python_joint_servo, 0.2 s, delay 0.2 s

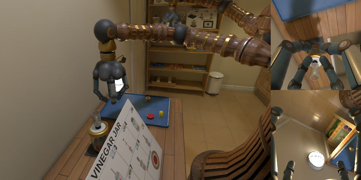R joints 55 109 -79 94 110 -99 -48, 688 -321 359, 0 0 -100, 0 100 0, 195, tips 0 -110 179, 109 0 179, 0 109 179, -109 0 179. L joints -24 94 82 95 -94 -97 -25, 680 470 221, 1 1 -100, -69 -72 -1, 34, tips 0 27 179, 27 0 179, 0 -27 179, -27 0 179. Torso joints 314. Base. Camera 299 912 586, 44 -75 -50, -87 -50 -2
right.servo_j([0.961, 1.909, -1.381, 1.633, 1.923, -1.726, -0.838])
right.gripper.move(0.195)
right.move_thumb(0.000, -0.110, 0.179)
right.move_index(0.109, 0.000, 0.179)
right.move_middle(0.000, 0.109, 0.179)
right.move_ring(-0.109, 0.000, 0.179)
left.servo_j([-0.425, 1.639, 1.429, 1.667, -1.642, -1.695, -0.443])
left.gripper.move(0.034)
left.move_thumb(0.000, 0.027, 0.179)
left.move_index(0.027, 0.000, 0.179)
left.move_middle(0.000, -0.027, 0.179)
left.move_ring(-0.027, 0.000, 0.179)
torso.move(0.314)
base.move(0.000, 0.000, 0.000)

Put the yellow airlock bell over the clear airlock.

right.servo_j([0.962, 1.905, -1.384, 1.638, 1.919, -1.722, -0.835])
left.servo_j([-0.630, 1.584, 1.449, 1.840, -1.611, -1.681, -0.406])
left.gripper.move(0.033)
left.move_thumb(0.000, 0.026, 0.179)
left.move_index(0.026, 0.000, 0.179)
torso.move(0.317)
